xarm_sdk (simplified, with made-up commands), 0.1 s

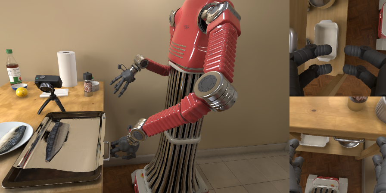R 428 -111 200, 67 7 -74, 12 -99 1, 126, tips 18 -74 147, 18 74 147, -18 74 147, -18 -74 147. L 424 250 -2, 33 -41 -85, -94 -4 -35, 17, tips 18 17 131, 18 -17 131, -18 -17 131, -18 17 131. Camera 483 948 610, -21 -90 -39, -98 20 7
right.set_servo_cartesian([428.2, -110.8, 200.0, 179.3, -42.2, 7.2])
right.set_gripper_position(850)
right.move_thumb(18.4, -73.8, 146.6)
right.move_index(18.4, 73.9, 146.6)
right.move_middle(-18.4, 74.0, 146.7)
right.move_ring(-18.4, -73.9, 146.6)
left.set_servo_cartesian([423.8, 250.3, -1.8, -157.6, -23.4, -96.9])
left.set_gripper_position(116)
left.move_thumb(18.4, 16.6, 130.8)
left.move_index(18.4, -16.6, 130.6)
left.move_middle(-18.4, -16.8, 130.7)
left.move_ring(-18.4, 16.8, 130.5)

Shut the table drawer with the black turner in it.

right.set_servo_cartesian([428.8, -110.7, 199.6, 179.4, -42.1, 7.2])
right.move_thumb(18.4, -73.4, 146.7)
right.move_index(18.4, 74.3, 146.4)
right.move_middle(-18.4, 74.2, 146.8)
right.move_ring(-18.4, -73.4, 146.9)
left.set_servo_cartesian([448.8, 248.8, 0.9, -158.4, -23.5, -97.2])
left.move_thumb(18.4, 16.5, 131.0)
left.move_index(18.4, -16.5, 130.3)
left.move_middle(-18.4, -21.7, 131.6)
left.move_ring(-18.4, 16.4, 130.3)
